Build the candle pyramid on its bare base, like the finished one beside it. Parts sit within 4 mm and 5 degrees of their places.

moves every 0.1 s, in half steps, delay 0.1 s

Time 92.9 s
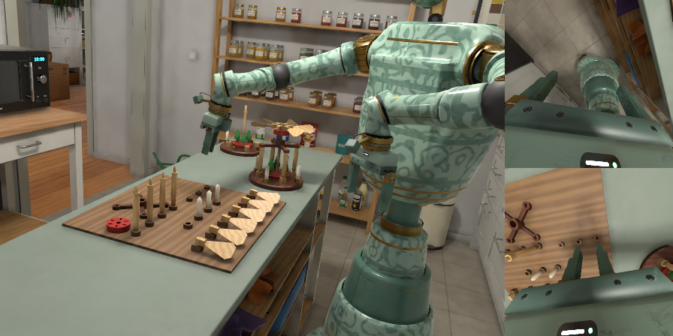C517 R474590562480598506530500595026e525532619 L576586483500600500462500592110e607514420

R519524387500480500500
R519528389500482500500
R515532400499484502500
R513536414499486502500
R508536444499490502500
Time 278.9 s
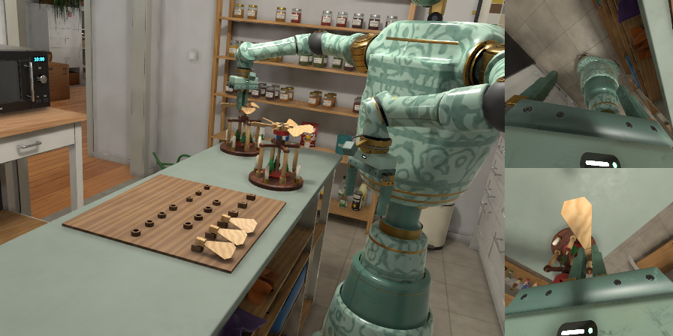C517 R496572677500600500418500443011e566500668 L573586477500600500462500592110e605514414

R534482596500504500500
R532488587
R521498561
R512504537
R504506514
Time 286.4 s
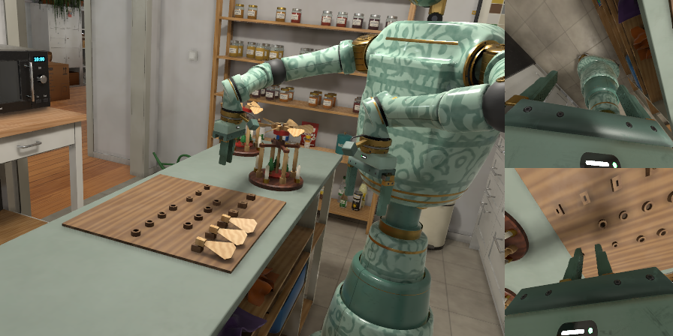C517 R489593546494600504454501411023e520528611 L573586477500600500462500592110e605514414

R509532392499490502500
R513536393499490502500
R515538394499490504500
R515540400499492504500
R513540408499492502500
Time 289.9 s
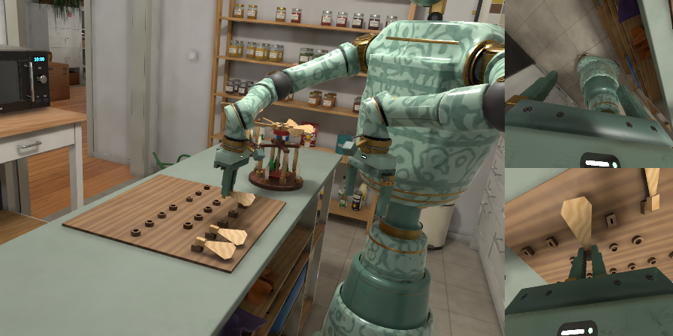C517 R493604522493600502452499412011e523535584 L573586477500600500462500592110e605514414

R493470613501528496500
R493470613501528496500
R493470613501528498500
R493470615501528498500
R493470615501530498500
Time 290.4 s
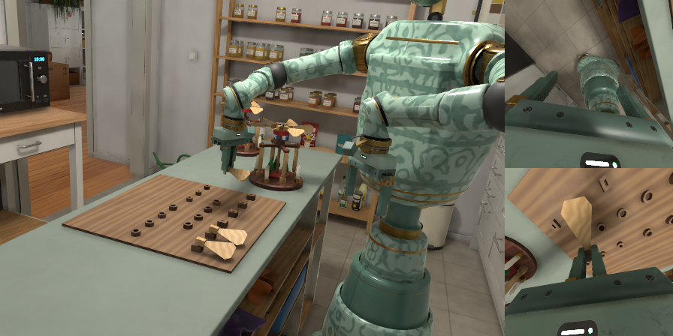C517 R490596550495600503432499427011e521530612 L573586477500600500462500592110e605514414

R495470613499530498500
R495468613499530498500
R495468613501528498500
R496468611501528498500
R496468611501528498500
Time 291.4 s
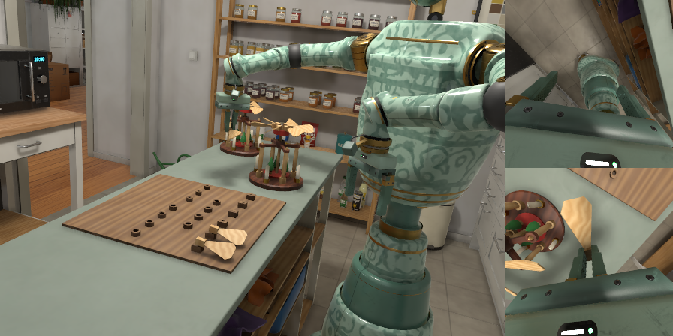C517 R488580608498600503405499470011e541514653 L573586477500600500462500592110e605514414

R502474611500528500500
R504474612498528499500
R506476612498528499500
R508478613500528500500
R508480613500528500500
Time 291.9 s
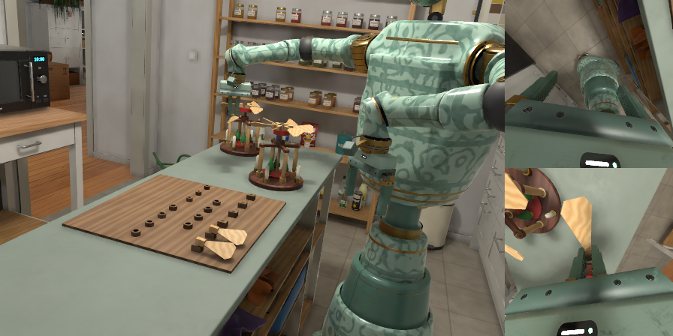C517 R489574637500600502400500495011e554506663 L573586477500600500462500592110e605514414

R510480612500528500500
R512482612500526500500
R516484613500526500500
R519488612500526500500
R519490612500526500500
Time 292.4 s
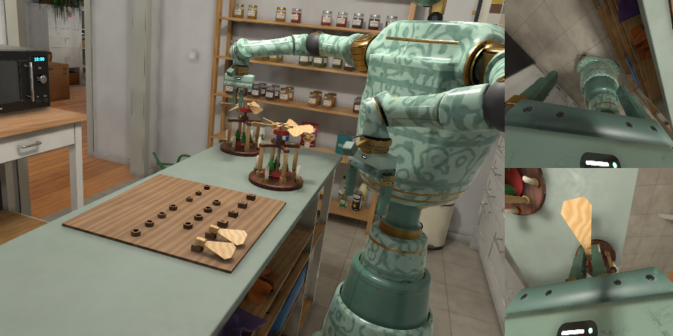C517 R492569667500600501402500520011e563501667 L573586477500600500462500592110e605514414

R518490614500526500500
R516494607499524502500
R515500596499522502500
R513506575502518501500
R508510548502512501500
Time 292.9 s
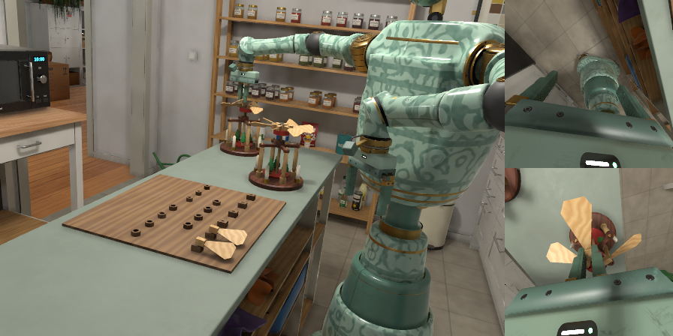C517 R496568694499600499409500541011e563501667 L573586477500600500462500592110e605514414

R503510524
hold
hold
hold
R500502500500502500500
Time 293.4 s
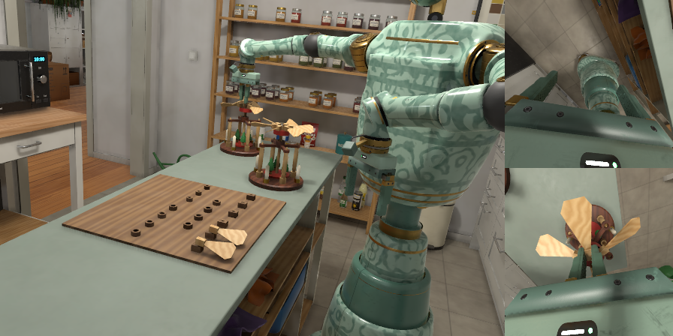C517 R497570699499600500410499544011e561502666 L573586477500600500462500592110e605514414

R500506500500506500500
R501508498500506500500
R501508498
R500506500
R500506500
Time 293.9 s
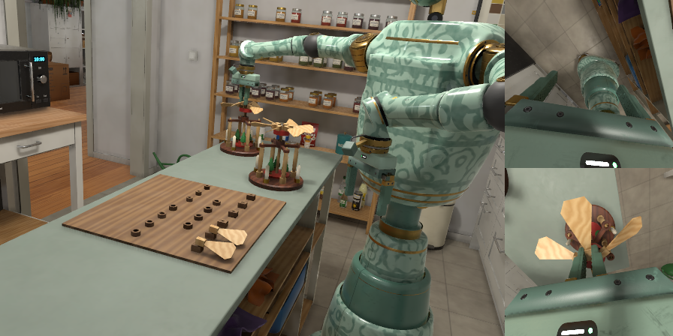C517 R497572698499600500411499546011e561503666 L573586477500600500462500592110e605514414

R500506500
R501508498
R500508500
R502506501
R502504501500498500500
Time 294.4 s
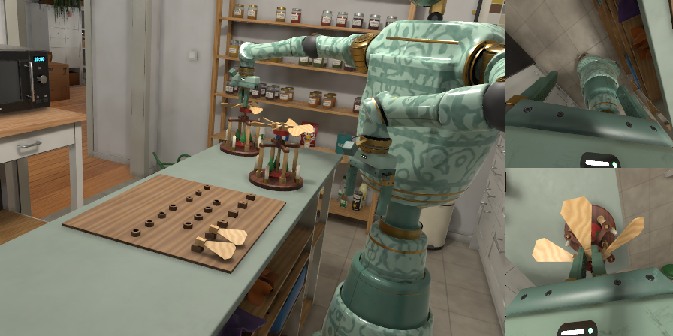C517 R496574698499600500411499546011e560503666 L573586477500600500462500592110e605514414

R502502501
R500502500
hold
hold
hold
R502498501500500500503
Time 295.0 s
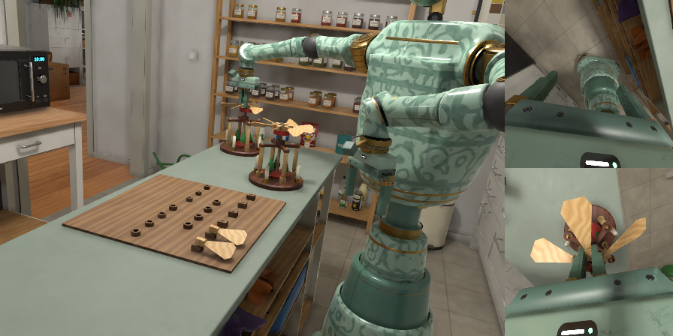C517 R497574699499600500411499546011e560504666 L573586477500600500462500592110e605514414

hold
R500494500
R500484500
R500466500
R502450499
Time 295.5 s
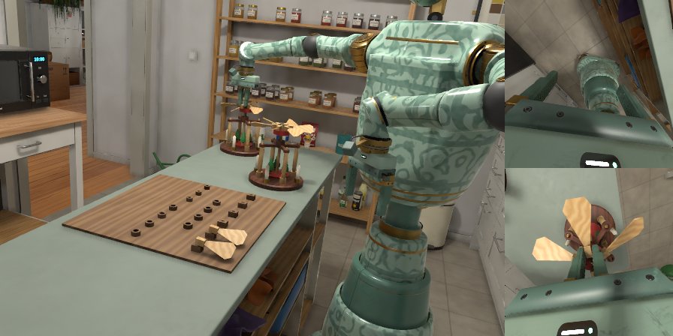C517 R497572699499600500411499546014e560503666 L573586477500600500462500592110e605514414

R502446499
R502458501
R500476500
R500490500
hold
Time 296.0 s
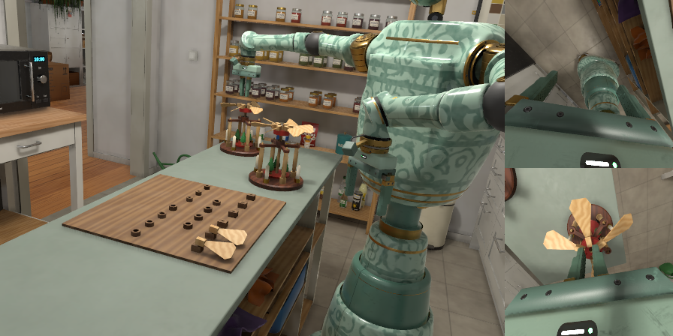C517 R497562699499600500411499546014e562501667 L573586477500600500462500592110e605514414

hold
hold
hold
B502502500
B508508500
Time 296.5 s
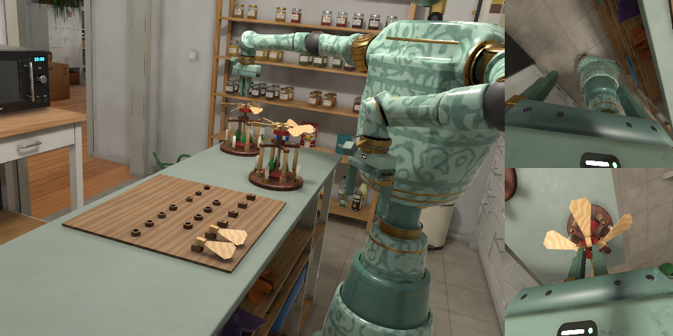C517 R497562699499600500411499546014e562501667 L573586477500600500462500592110e605514414

B515515501
B522522501
B526526501
B528528501
B528528501
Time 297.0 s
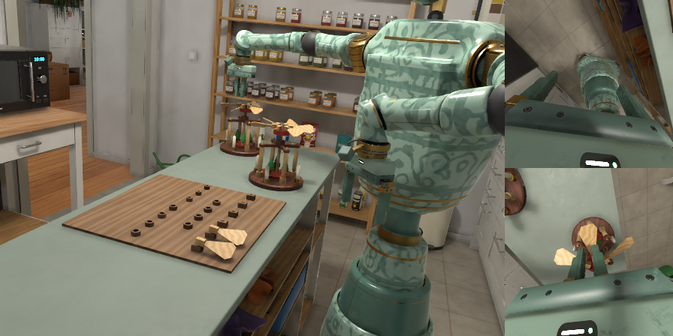C517 R491562685499600500411499545014e558501656 L568587464500600500461500592110e601514403

B527527501
B523524501
B518518501
B511510501
hold
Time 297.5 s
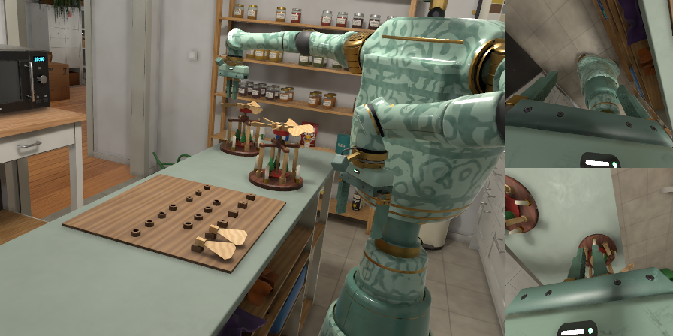C517 R484562669499600500411499545014e550501639 L562587448500600501461499592110e594514386

hold
hold
hold
hold
hold
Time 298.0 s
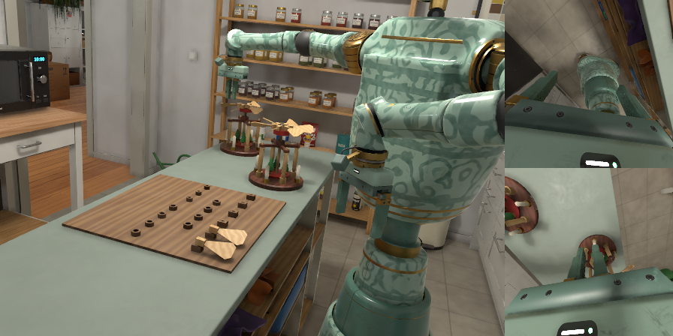C517 R484562669499600500411499545014e550501638 L562586448500600500461500592110e594514385

hold
hold
hold
hold
R501494490500502500500
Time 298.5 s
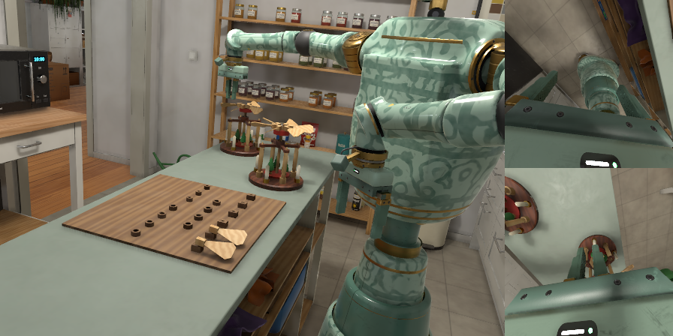C517 R484562669499600500411499545014e550501638 L562586448500600500461500592110e594514385

R501492477500506500500
R500498452500510500500
R499510427499516502500
R500522404498520501500
R499528393498524501500
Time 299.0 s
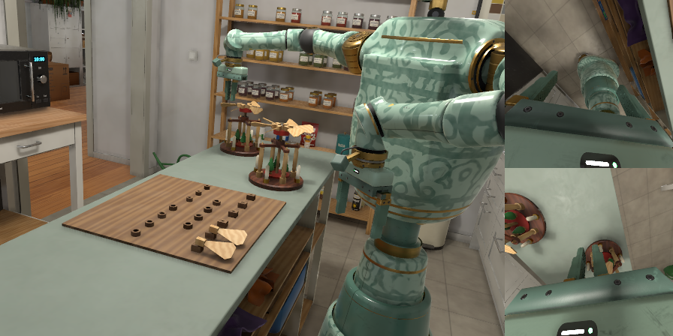C517 R483563657499600501415499553014e554499639 L562586448500600500461500592110e594514385

R498534389498526501500
R498536389498524501500
R500534389496524501500
R500532387496524501503
R500530387498526499500
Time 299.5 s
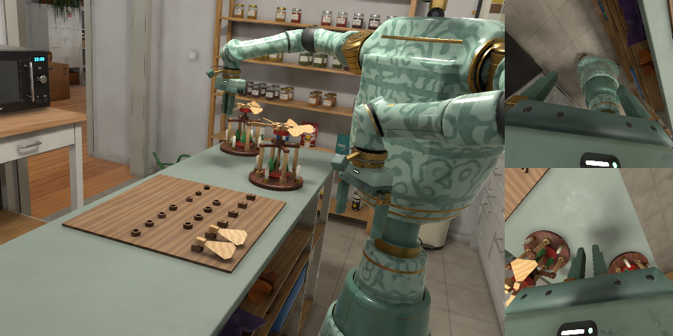C517 R483571629498600499429499570015e555497639 L562586448500600500461500592110e594514385

R500528387498526501500
R500530387498526501500
R502528388498524501500
R502526388498524501500
R502526388499526502503
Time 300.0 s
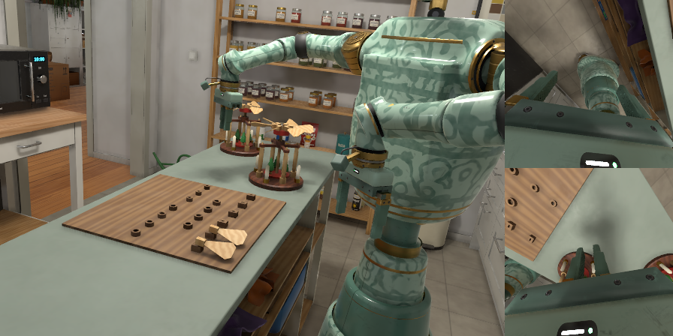C517 R483579600497600499446499584017e547503636 L562586448500600500461500592110e594514385

R502524388499526502500
R502524388498526501500e447542461
R502524388498526501500
R502524388499526502500
R504524389499526502500
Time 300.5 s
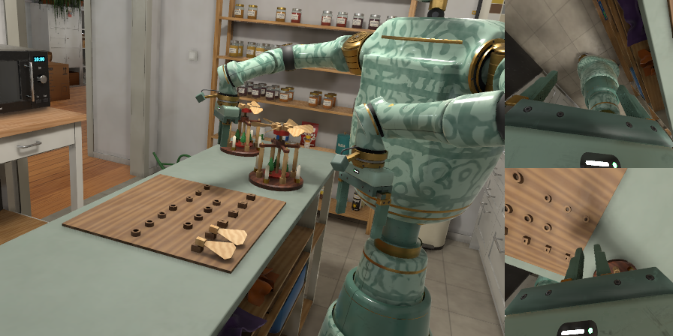C517 R484586570495600499467500594020e533514627 L562586448500600500461500592110e594514385

R504524389498526501503
R504524389498526501500
R504526389499526502500
R504526389499524502500
R506526389499524502500
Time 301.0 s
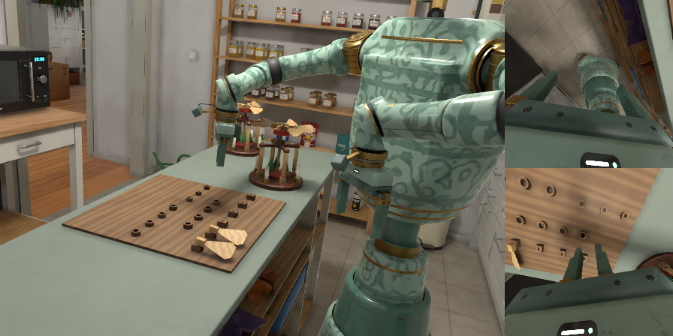C517 R485593541494600500490500599023e520526609 L562586448500600500461500592110e594514385

R506526391499526502500
R506526391499526502500
R506526389499526504500
R506528389499526504500
R507530392499526504500
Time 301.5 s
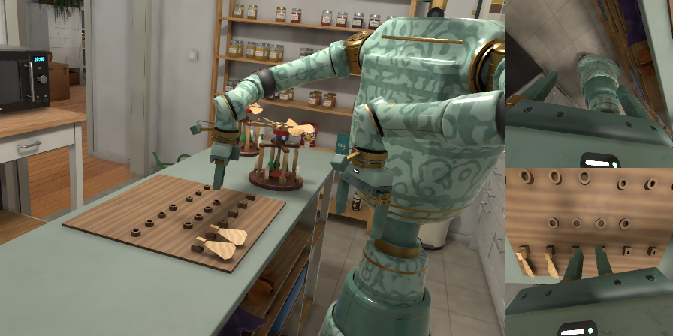C517 R486600512493600502513499599023e511534583 L561586448500600500461500592110e594514385

R507532393499524502500
R507534402499522502500
R506534416499520502500
R504530445498514501500
R502524471498506501500
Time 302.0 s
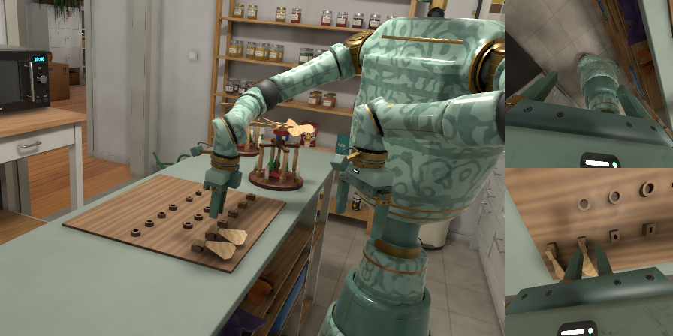C517 R488608487493600504532499595023e512540556 L562586448500600500461500592110e594514385

R498514491
R501504498
hold
hold
hold
hold
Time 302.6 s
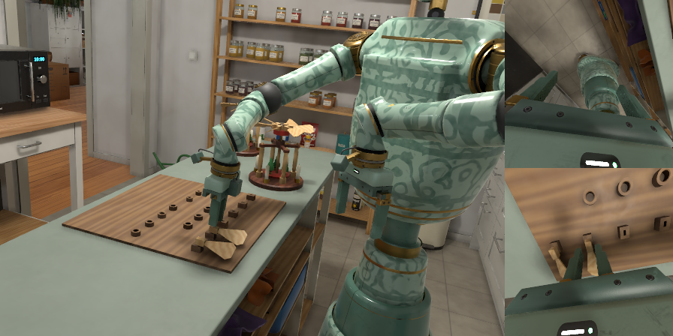C517 R488611485492600503534500594023e514541551 L562586448500600500461500592110e594514385

R499500502500502500500
hold
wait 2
R499510502498498501500
R499520502498496501500
R502528501
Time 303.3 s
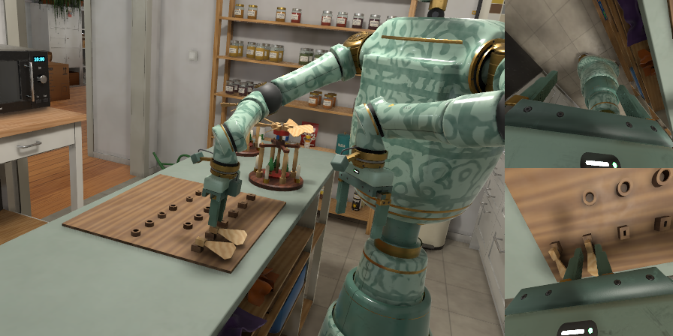C517 R488612485492600502534501594023e514541552 L562586448500600500461500592110e594514385

R502526501
R500516500
R500506500
hold
R502500501
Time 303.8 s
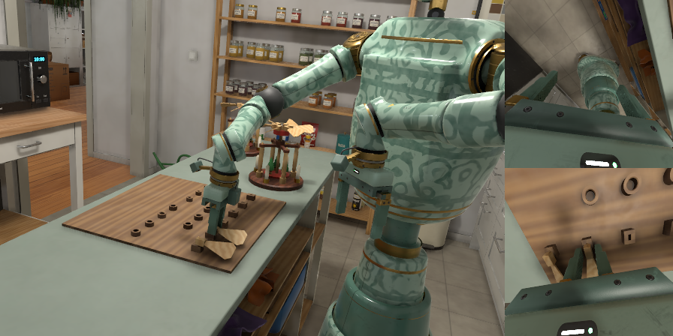C517 R488617485492600502533501594023e515544551 L562586448500600500461500592110e594514385

R502500501500500500486
hold
hold
hold
R500498500
R500488500
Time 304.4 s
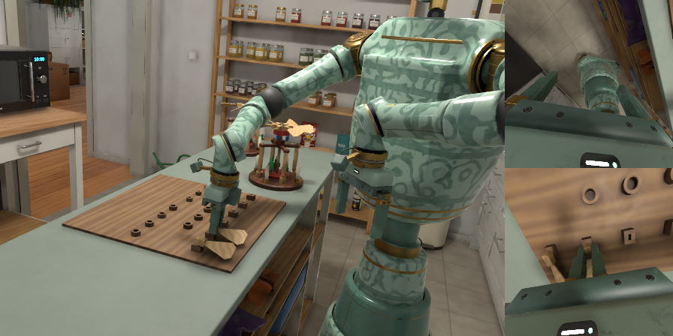C517 R488617485492600502533501594011e516544551 L562586448500600500461500592110e594514385

R500474500
R500460500
R502450501
R502454501
R500464500
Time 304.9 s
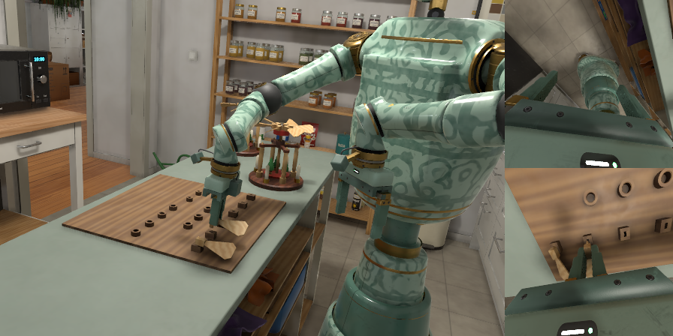C517 R488610485492600502533501594011e513541553 L562586448500600500461500592110e594514385

R500480500
hold
hold
hold
B499499500
B494494500
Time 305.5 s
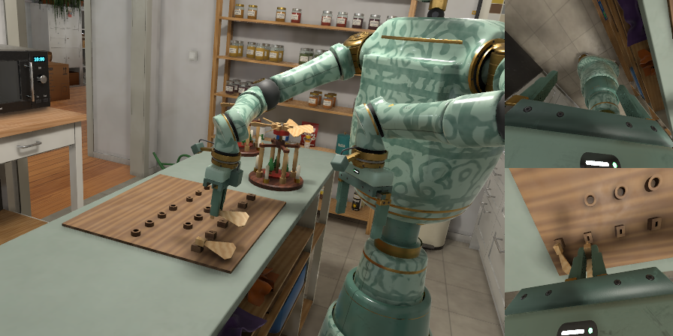C517 R488605485492600502533501594011e512539554 L562586448500600500461500592110e594514385

B487488500
B481481500
B475476499
B470471499
B466467499
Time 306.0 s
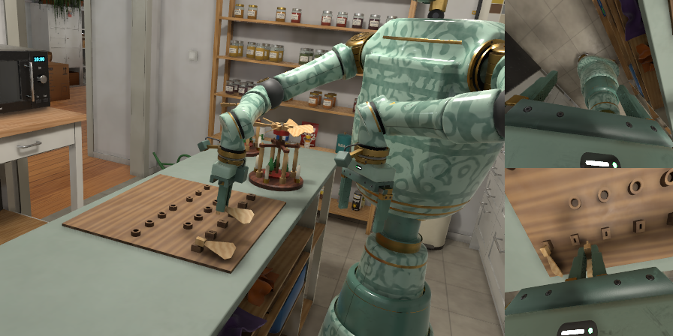C517 R492605495492600502533501594011e516539563 L565586457500600500461500592110e598514395

B463464500
B461462500
B461462499
B462463499
B464466499
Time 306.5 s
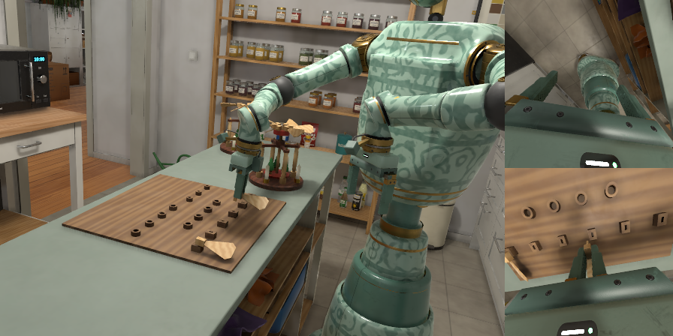C517 R502605520492600502533501594011e527539588 L576586482500600500461500592110e608514419

B467469500
B471473500
B477477500
B483483499
B490490499
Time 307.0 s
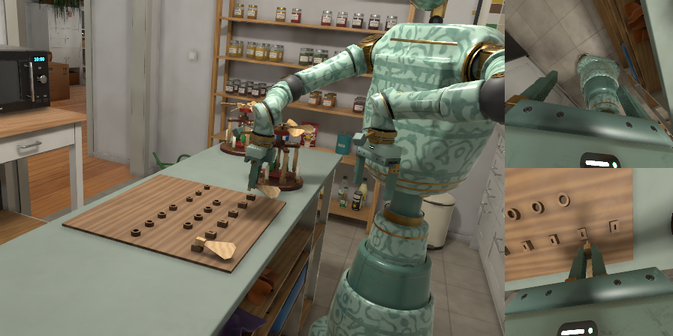C517 R511605541492600502533501594011e536539608 L585586503500600500461500592110e616514440

hold
hold
hold
hold
hold
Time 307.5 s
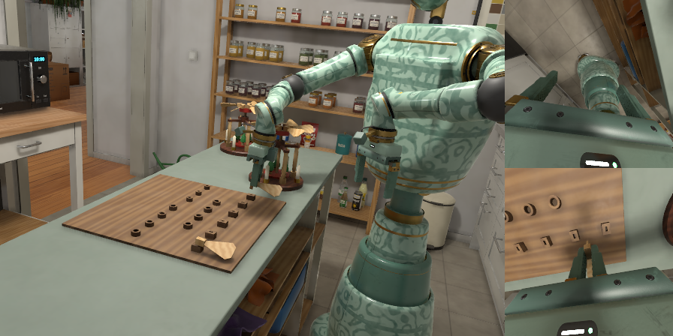C517 R512605543492600502533501594011e537539612 L586587506500600500462500592110e618514443

hold
hold
R496492505500498500500
R489482516500492500500
R471472535500484500500
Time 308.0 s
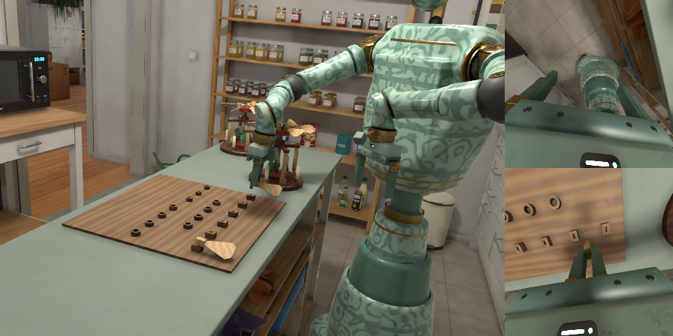C517 R512605544492600502533501594011e537539612 L586587506500600500462500592110e618514443

R455470551500476500500
R442468568501470498500
R437468577501464498500
R432470582501462498500
R432472582501460498500
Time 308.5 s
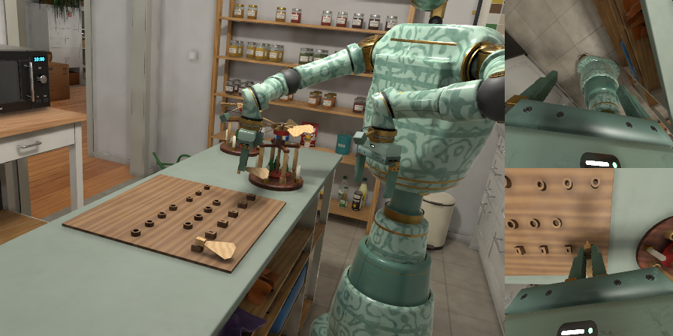C517 R500597558492600500511501599011e534535624 L586586506500600500462500592110e618514443

R434472582500460500500
R439472584500462500500
R449470587502462499500
R460468586502460499500
R472466586501460498500
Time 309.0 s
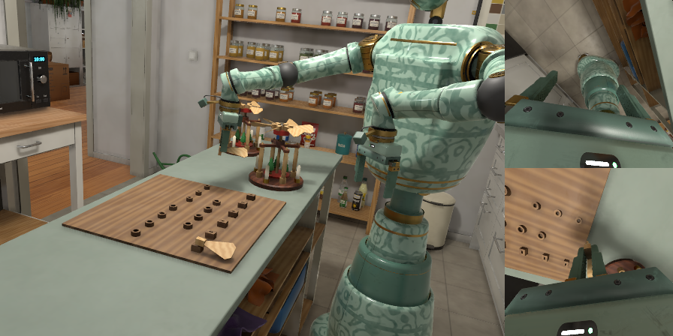C517 R484590580494600497476501597011e533530637 L586586506500600500462500592110e618514443

R484466589500462500500
R495462593502462501500
R503460593502462499500
R514456594502460499500
R524456593502462499500
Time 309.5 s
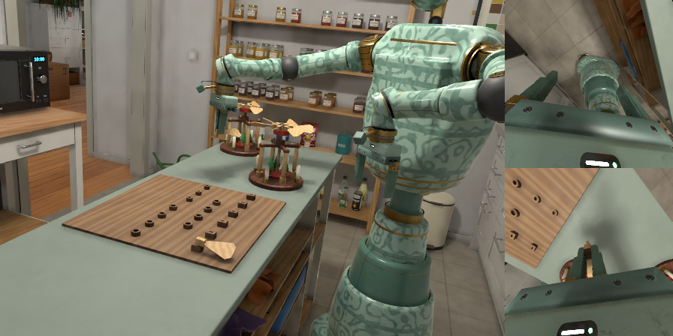C517 R480580603495600496444501583011e537525654 L586586506500600500462500592110e618514443

R534456596502462499500
R543454594502462499500
R550454592501464498500
R554454591501464496500
R556454592503464497500
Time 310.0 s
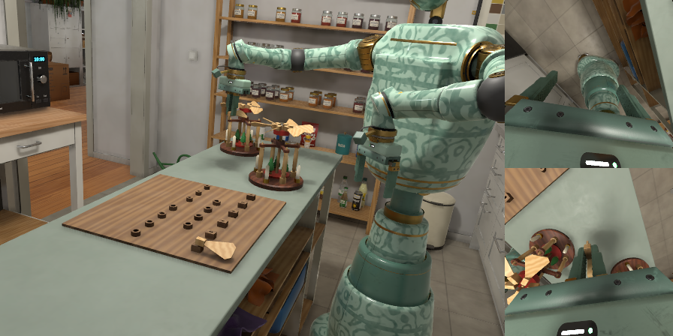C517 R489569627496600496419500559011e548517675 L586586506500600500462500592110e618514443

R556456592502464499500
R553460595502464499500
R548464596501462496500
R542470598501462496500
R535476598502462499500
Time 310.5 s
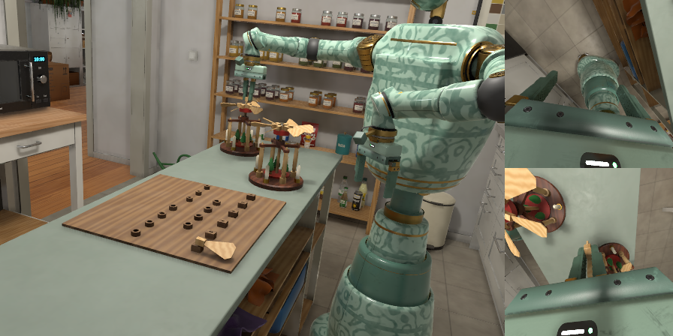C517 R502558652499600497404500529011e565506691 L586586506500600500462500592110e618514443

R527484598502462499500
R517490595502460499500
R505498593502460499500
R495508593502462501500
R483520591502462501500
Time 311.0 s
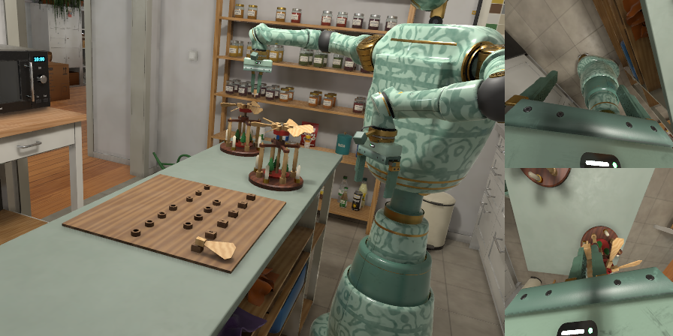C517 R508554677500600498400500494011e578498697 L586586506500600500462500592110e618514443

R472528592502460501500
R465536590502460501500
R461540589502462501500
R464542579504464501500
R470540566504470501500
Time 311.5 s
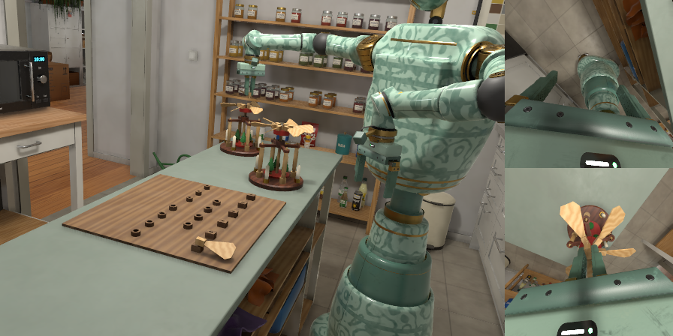C517 R501562700501600498408500461011e573502695 L586586506500600500462500592110e618514443

R479534544504480501500
R488526526502488501500
R495514509
hold
R500500500
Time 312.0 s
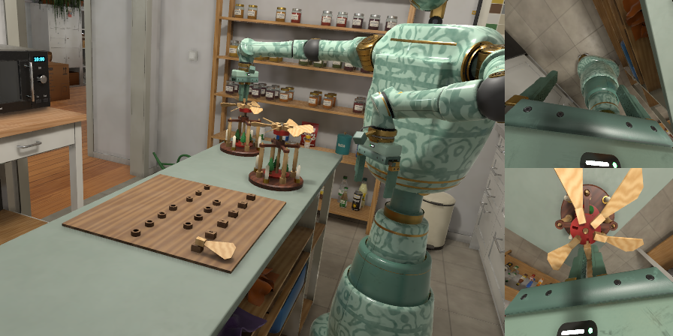C517 R496570711501600499416500446011e565508691 L586586506500600500462500592110e618514443

hold
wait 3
R501498498
hold
R501498498
hold
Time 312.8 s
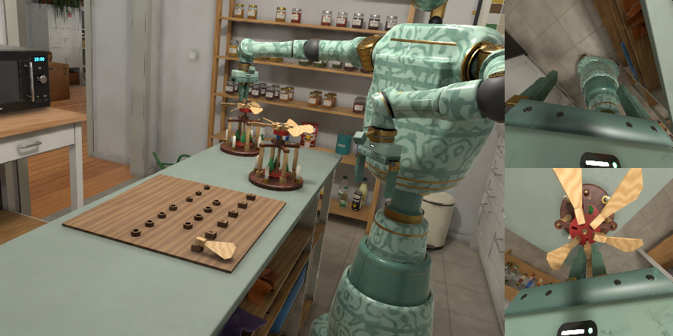C517 R496570711501600500416500446011e565508691 L586586506500600500462500592110e618514443

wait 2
R502500499502500501500
R503502497504500501500
R505504497506500502500
R502504499
R502504501
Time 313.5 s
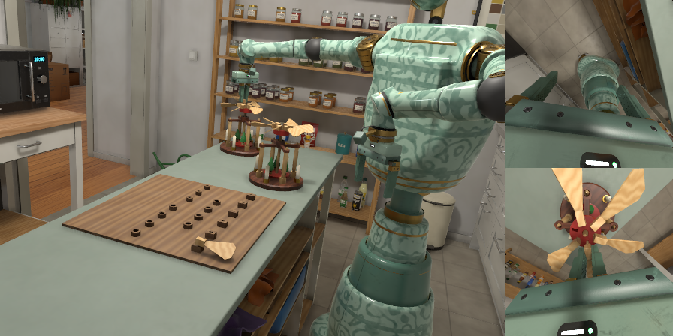C517 R497571710500600503416501446011e566507691 L586586506500600500462500592110e618514443

R499506502
R500506500
R500506500
R502506501
R502506501498498499500
